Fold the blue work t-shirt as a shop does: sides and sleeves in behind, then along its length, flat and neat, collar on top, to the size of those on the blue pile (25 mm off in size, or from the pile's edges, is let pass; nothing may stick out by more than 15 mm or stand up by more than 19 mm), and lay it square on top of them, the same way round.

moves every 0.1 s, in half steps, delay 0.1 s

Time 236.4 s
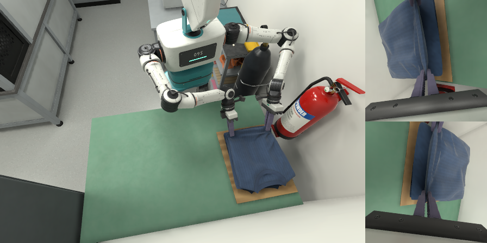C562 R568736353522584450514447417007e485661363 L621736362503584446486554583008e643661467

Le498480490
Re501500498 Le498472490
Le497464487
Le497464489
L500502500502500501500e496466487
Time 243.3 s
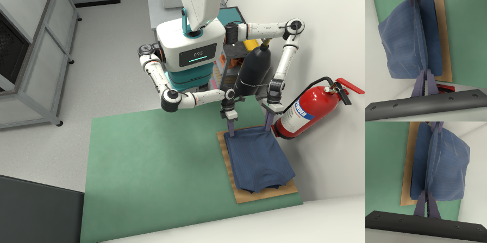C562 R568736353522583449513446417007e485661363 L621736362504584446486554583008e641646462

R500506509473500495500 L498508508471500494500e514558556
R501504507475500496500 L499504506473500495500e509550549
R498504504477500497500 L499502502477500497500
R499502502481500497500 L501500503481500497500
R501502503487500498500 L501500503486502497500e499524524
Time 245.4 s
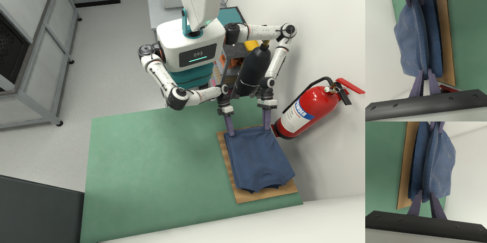C562 R568737354526564427510423436034e493663367 L621737363507564424489576564024e643661477

R501492494 L501494494
hold
L500498500
R498500504 L500498504
R497500510 L499500511
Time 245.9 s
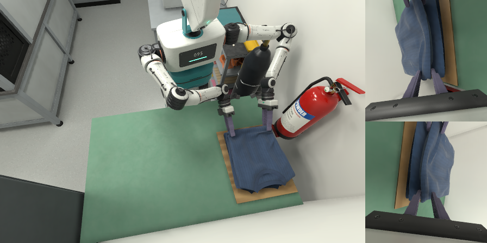C562 R568735353526564427510423436034e492662367 L621736362507564424490576564034e643661476

R498500517502500501500 L496500516503500499500
R497500523504500500500 L495500522504500500500
R496500529506500501500 L494498529504500500500
R495498531506500501500 L495498531506500501500
R495496531506500501500 L496498529506500501500
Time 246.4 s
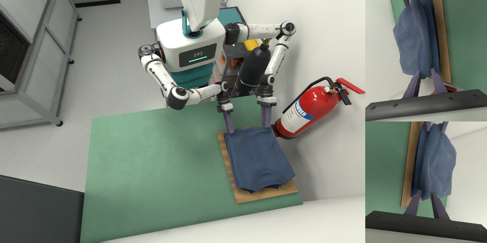C562 R567735358526566429511425434034e493662367 L620735367507566425490575565034e643661480

R494498529508500502500 L496498529508500502500
R496498525508500502500 L496496525508500502500
R497496519508502502500 L495496518508500502500
R497494514510500503500 L499496515511500501500
R499490511511500501500 L499490511511500501500
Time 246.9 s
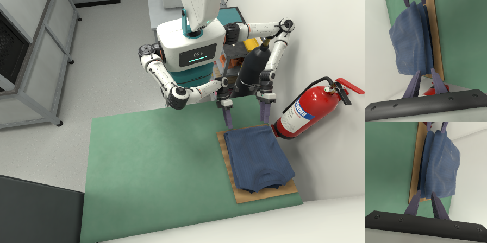C562 R566734366524572435512431429034e493662367 L619735374506572431488569571034e643660486

R497486510513500502500 L498484508513500502500
R496480507516500504500 L496480507517500502500
R497474505519500503500 L496476507519500503500
R497470505521500502500 L497472505521500504500
R497468505523500503500 L498468504522500505500
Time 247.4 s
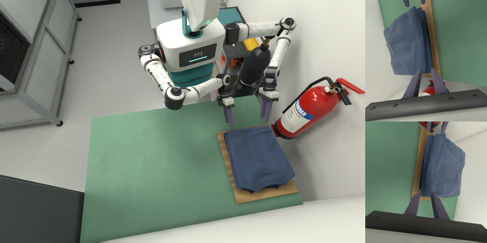C562 R565729368523581446513442419034e489659365 L618729377504582442487558581034e643658484

R499470502521500504500 L496470503522500505500
R500482500513500502500 L497482501513500502500
L498494499504500500500
hold
L500500500
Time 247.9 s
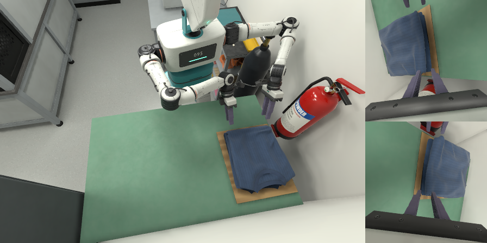C562 R565724369521587456514453413034e485657363 L618724377502588453486547587034e643654479

hold
R499500502
R490496493500500500503 L500494491499494502503
R476488477 L499480475499484506500
R466484465502500501505 L498472463500476509506
R464484461 L500470460502474510500
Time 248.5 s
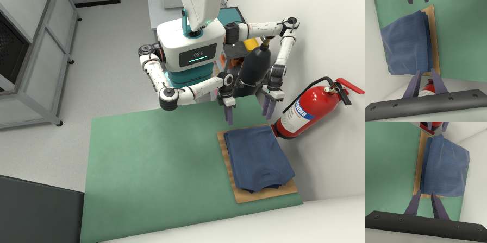C562 R563723367521587456514453413034e482656362 L618722375503588452480547586037e643653476

R466484460502500501507 L499472459501474512504
R468484461 L499472459499474511500
R470486462502500501503 L499476459499474511503e492480458
R473488461 L499478457500474509500e490478457
R475490460 L499482457500476509503e489482456
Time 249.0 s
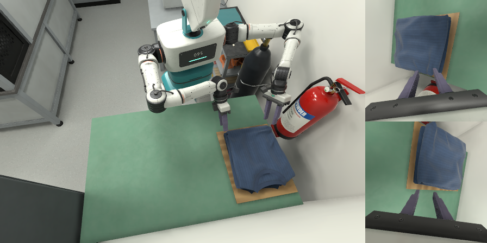C562 R554719356521588458515455412045e469654358 L617715364505589454455543578047e641648464

R476494459502502501500 L498488456499476511500e488486458
R478494460502502501505 L498490456498474513500
R482496460502500501500 L499494454498470513500
R485498459500500500503 L497494453498470513505
R486500457500500500500 L498496452499470515500
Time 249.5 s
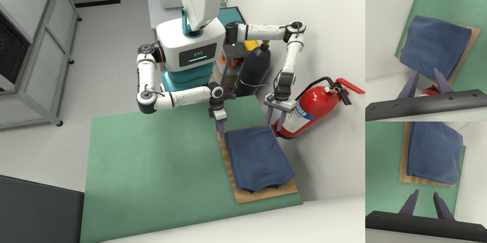C562 R548717346520589459514456411050e461653357 L617711353507589455435538566050e638644452

R486502457500500500503 L498496452499470515500
R490502457 L498496452497470514500
R490502454500500500503 L498496452497468514505
R490502454 L498496452497468514500
R491504455503500499503 L497496449497470514500
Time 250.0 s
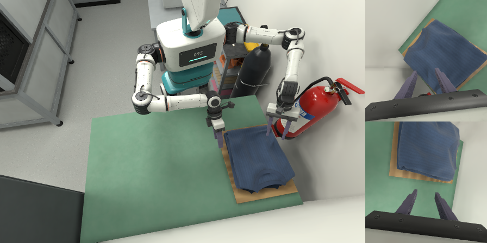C562 R544717333520589459514456411059e456654356 L616710338507590457412527540060e632644439

R492504453 L497496449497470514500
R493506452 L495496448497470514505
R495508453 L495498448497470514500
R497508453500500500505 L498498447499470515500
R499510453 L499498445499470515500
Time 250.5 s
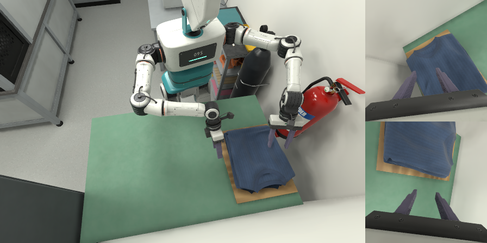C562 R542718320521590461514458411062e454656356 L615709324507590457402514513065e624645427

R501510449500500500503 L495498444497468514505
R501512449 L495498444498468513500
R502510461 L497500458497476510500
R502506483 L499500479
hold
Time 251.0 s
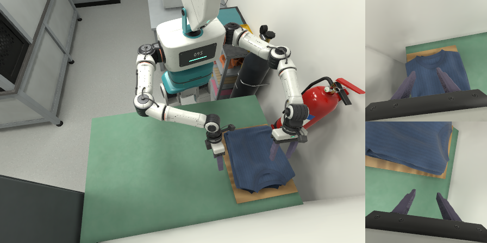C562 R542722307520590461515458410070e457658356 L614709310506591459401500485070e611648413

hold
L500500500500500500500
hold
hold
R508502493493488496500
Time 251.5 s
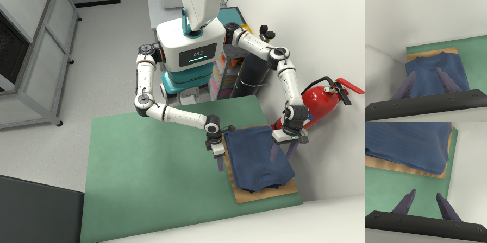C562 R542722307520590461514458410070e457658356 L614709309507591458401500484070e610649413

R515506488486478493500
R516510486484474492500
R518508487483472489500
R518508487483472489500
R519506485485474490500
